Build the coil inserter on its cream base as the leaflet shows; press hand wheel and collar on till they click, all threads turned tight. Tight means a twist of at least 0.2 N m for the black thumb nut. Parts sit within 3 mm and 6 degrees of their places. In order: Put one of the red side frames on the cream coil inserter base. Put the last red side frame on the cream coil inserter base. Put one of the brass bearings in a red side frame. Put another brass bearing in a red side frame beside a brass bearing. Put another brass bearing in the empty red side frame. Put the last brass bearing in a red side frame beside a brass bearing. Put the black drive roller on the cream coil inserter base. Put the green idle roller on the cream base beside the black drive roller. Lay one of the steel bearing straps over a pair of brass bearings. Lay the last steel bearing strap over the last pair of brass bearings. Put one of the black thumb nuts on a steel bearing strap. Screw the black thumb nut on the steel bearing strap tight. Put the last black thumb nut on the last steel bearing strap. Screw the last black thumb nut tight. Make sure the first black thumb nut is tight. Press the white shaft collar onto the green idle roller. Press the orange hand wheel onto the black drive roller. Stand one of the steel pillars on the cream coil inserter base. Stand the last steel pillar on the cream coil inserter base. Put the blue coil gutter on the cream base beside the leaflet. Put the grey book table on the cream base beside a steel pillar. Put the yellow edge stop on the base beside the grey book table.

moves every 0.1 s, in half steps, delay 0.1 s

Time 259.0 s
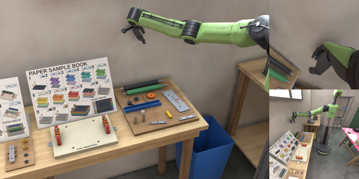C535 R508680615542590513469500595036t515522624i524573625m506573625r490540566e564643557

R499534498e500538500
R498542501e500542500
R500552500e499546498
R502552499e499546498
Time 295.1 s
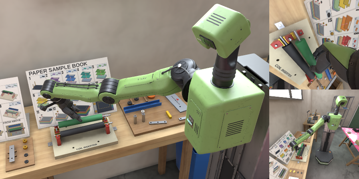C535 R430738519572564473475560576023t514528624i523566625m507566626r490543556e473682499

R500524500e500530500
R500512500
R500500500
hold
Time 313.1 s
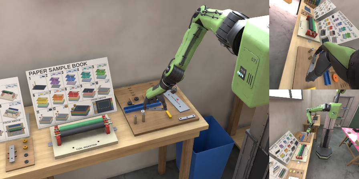C535 R521732534509600502402508520060t515495624i515595625m506545563r490542556e578630567

R461486506502560519500
R461492503505560515500
R458494500506560508500t502511501i500490501m500501499r500501500
R456496501504560505500
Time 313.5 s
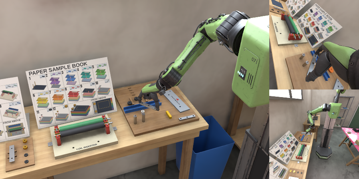C535 R513728535497600502420496560060t515495624i515595625m506545563r490542556e586646561

R455498504503558501500
R454500506500556500500
R454502506499548498500t499510502
R456506506497538499500
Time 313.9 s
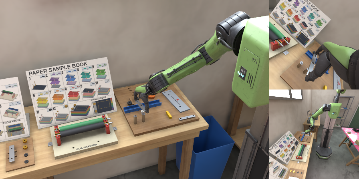C535 R504728535497600505451495587060t516495624i515596625m506546562r490543555e582667547

R464504504497524499500
hold
R496498502500502500500
hold
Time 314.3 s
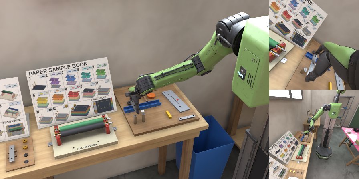C535 R497729536499600503469497595060t515495625i515595625m506546562r490543555e574673539

hold
B502500500
R500500500 B508500500
B518500500
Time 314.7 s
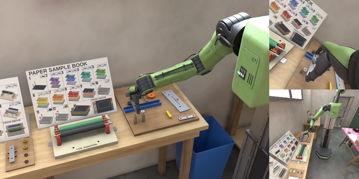C535 R497729536499600503469496595060t515495625i515595625m506546562r490543555e574673539

B529500500
B540500500
B549500499
B556500499
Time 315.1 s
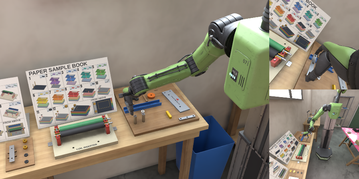C535 R488729533499600503469496595060t515495625i515595625m506546562r490543555e564673536

B562500499
B566500500
B570500500
B572500499
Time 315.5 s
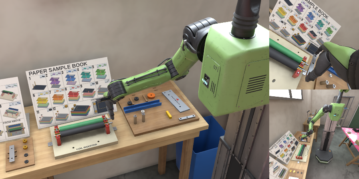C535 R464729525499600504469496595060t515495625i515595625m506546562r490543555e540673528

B572500499
B570500499
B567500500
B562500500
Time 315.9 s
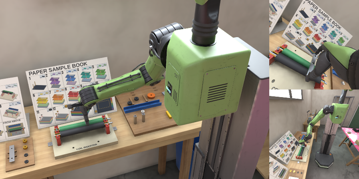C535 R435729515499600504469496595060t515495625i515595625m506546562r490543555e513673518

B555500500
B548500499
B539500499
B530500500
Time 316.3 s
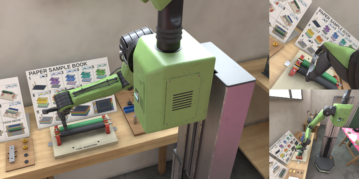C535 R413729508499600504469496595060t515495625i515595625m506546562r490543555e490673511

B519500500
hold
hold
hold
